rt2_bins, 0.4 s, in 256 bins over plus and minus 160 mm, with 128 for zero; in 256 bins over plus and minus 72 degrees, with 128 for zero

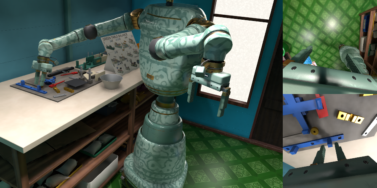R 629 -414 58, 31 13 -94, -40 92 0, 32. L 410 554 269, 0 0 -100, 0 -100 0, 110. Base. Camera 1044 972 603, -60 -70 -39, -77 63 7

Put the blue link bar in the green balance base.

0 128 128 112 128 128 128 182 128 128 128 128 128 128 0 128 128 128
